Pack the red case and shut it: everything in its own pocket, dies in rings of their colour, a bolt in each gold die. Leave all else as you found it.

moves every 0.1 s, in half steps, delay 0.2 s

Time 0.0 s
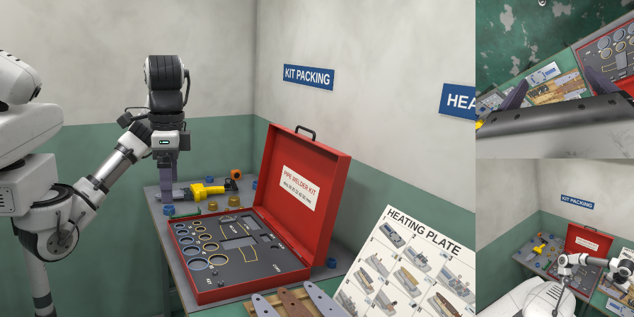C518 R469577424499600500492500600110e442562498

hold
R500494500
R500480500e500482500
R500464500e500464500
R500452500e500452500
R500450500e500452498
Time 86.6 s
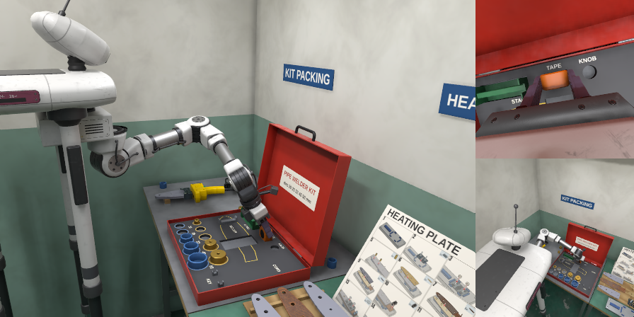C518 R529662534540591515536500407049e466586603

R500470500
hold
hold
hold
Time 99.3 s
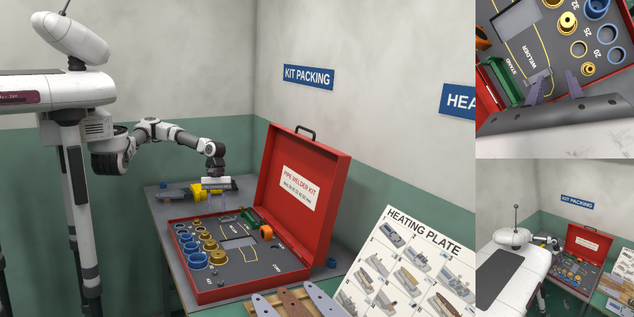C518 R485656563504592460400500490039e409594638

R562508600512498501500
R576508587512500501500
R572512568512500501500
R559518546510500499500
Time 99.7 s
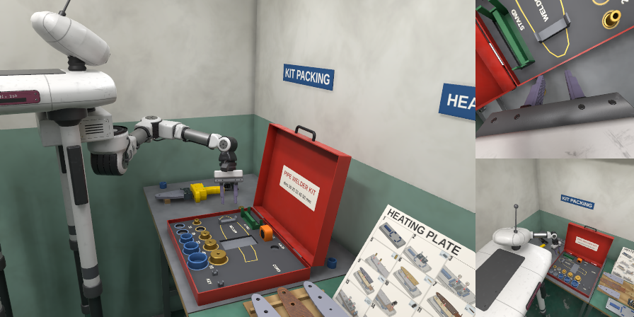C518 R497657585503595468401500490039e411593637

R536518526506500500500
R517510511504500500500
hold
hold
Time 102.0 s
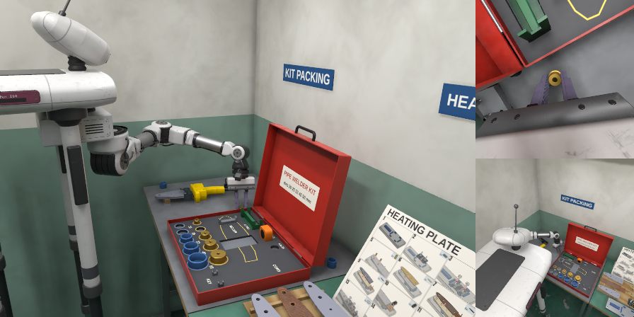C518 R508669593502597474401500490024e421597635

R494460494
R483442489500502500500
R462440476500504500500
R441454460500506500500
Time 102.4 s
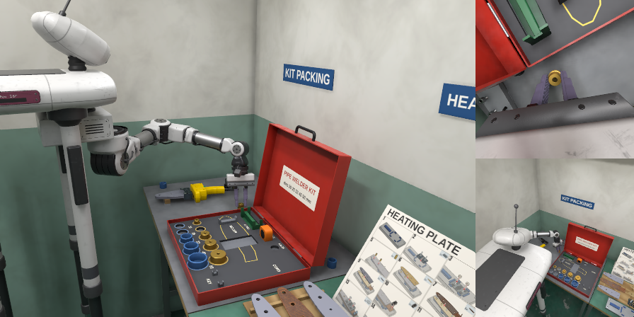C518 R507663593503597474401500490024e420595635

R424474445498506500500
R414490435498506502500
R413500425498506502500
R421502415500508500500
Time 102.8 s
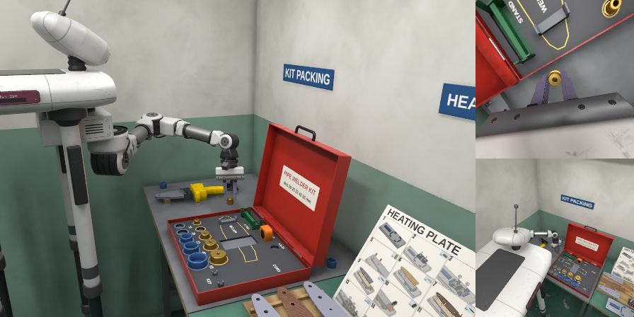C518 R494655584502597474400501494024e412589637

R432504406500508500500
R444504399498506502500
R455506397498506502500
R462506398498506500500
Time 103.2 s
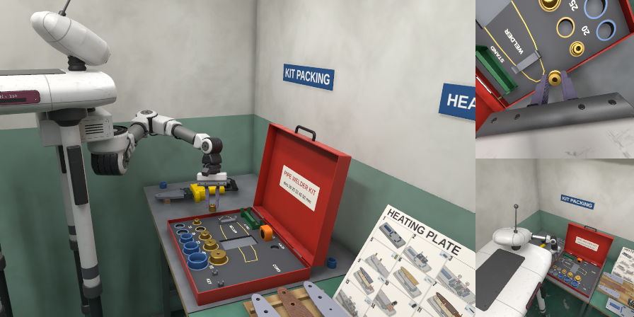C518 R478655567501597475400501499024e407587637

R471512418498506500500
R481516445
R490512473
R497504490
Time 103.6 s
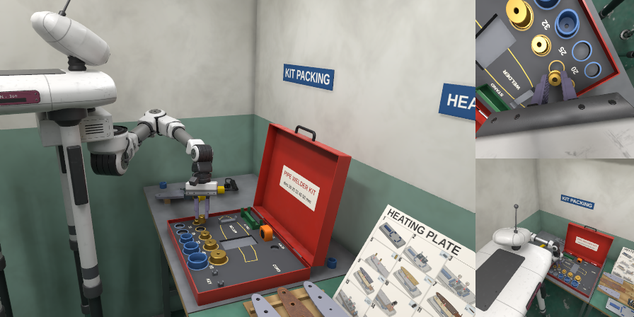C518 R470657548499597474400500503024e416585635

hold
hold
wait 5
R500510500
R500520502
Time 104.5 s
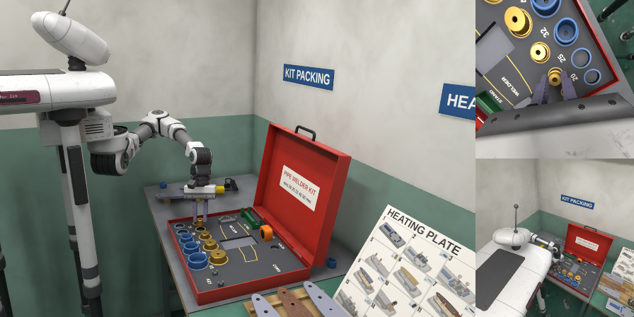C518 R470658546499596474400500503024e419586634

R500524502
R500520502
R500520500
R500518500
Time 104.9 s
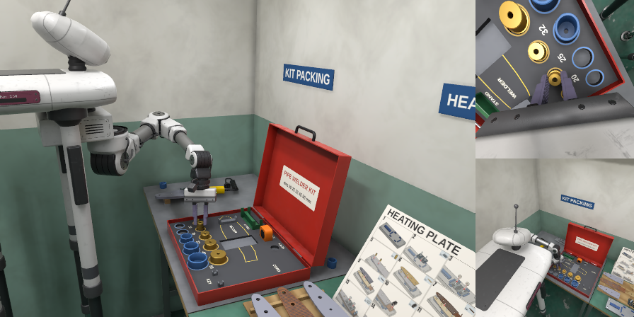C518 R470662546499596474400500503024e419587635

R500512500
hold
hold
R500504500502500500510
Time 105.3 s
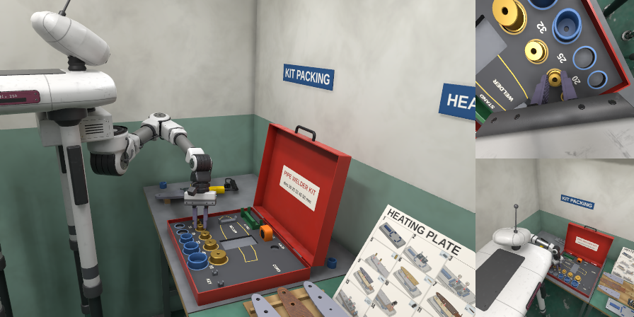C518 R470664546499596474400500503024e420589635

R500504500502500500507
hold
R500504500500500500500
R500500500
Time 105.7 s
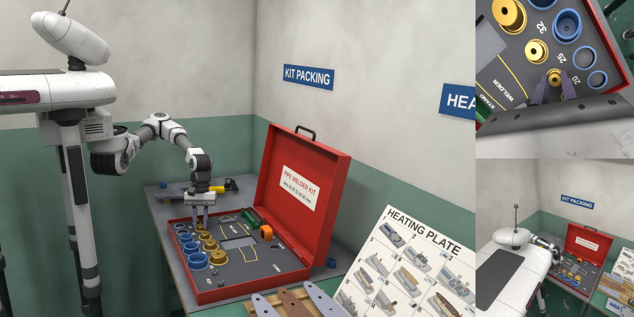C518 R470665546499597474400500503030e420589635

hold
R500490500
R500474500
R505462510500504500500
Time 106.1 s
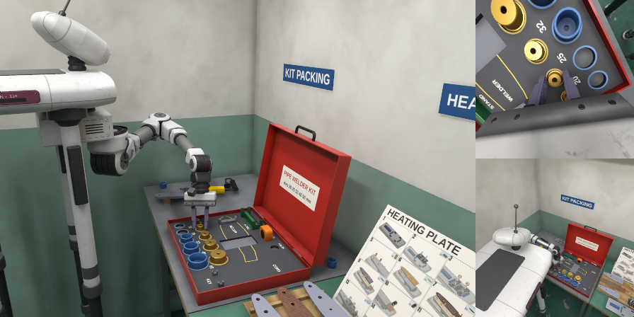C518 R470665546499597474400500503031e420589635

R512460527504508500500
R525468555508516500500
R539478582510522499500
R548490599510528499500
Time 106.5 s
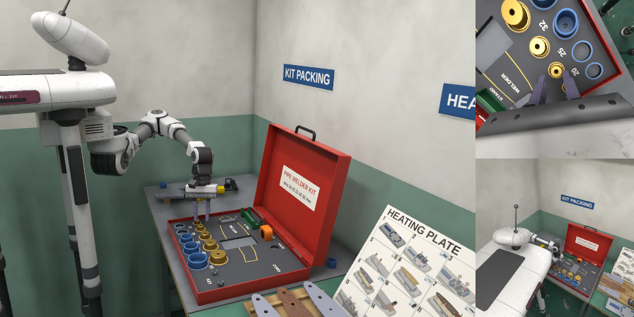C518 R471657550499597476400500507031e418586635

R551498605512530499500
R553502605514530497500
R557502607514528497500
R559502607514528495500
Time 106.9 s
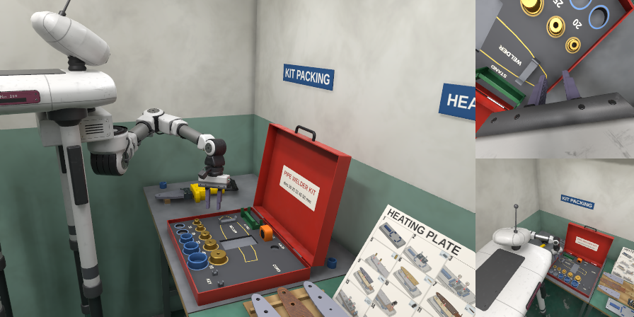C518 R482656570496599484404500527031e414584635

R560504602514530495500
R564504600514530495500
R568502598512530493500
R572502596512530493500
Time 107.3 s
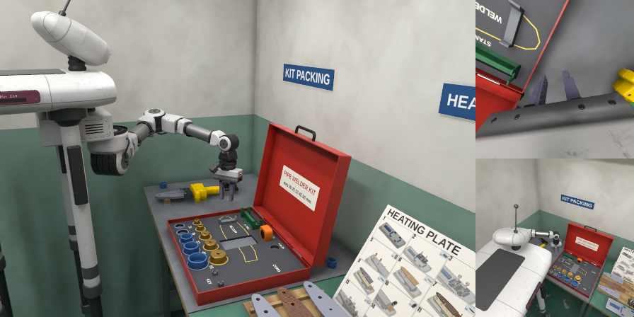C518 R494656591496600493411500546031e415585635

R574502596511530491500
R578500591511530491500
R582500589511530491500
R585502585511530491500
